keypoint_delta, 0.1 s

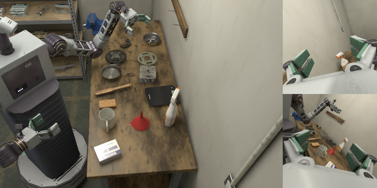R -391 1003 686, 58 7 81, 80 -22 -56, 112. L 32 831 1210, 62 7 -78, -78 18 -60, 112. Camera 1362, 3 75 66, 100 -4 0

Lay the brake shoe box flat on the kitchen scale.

R500481500500501501500500501 L500482500500500501500500501
